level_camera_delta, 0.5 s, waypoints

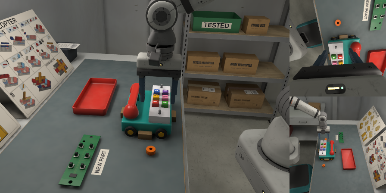R 42 333 582, 0 100 0, -100 0 10, 71. Camera 464, 1 49 87, 100 -2 0

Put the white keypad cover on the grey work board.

R516544576
